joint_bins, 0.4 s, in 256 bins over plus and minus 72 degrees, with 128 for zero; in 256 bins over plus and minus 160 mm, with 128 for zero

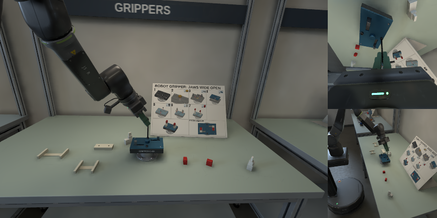R joints 8 38 101 -54 32 97, 575 -205 141, 27 -47 -84, 87 50 0, 5. Torso joints 497. Base. Camera -1 -278 396, 95 0 -32, 1 -100 4

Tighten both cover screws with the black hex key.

128 128 127 129 128 127 0 128 128 128 128
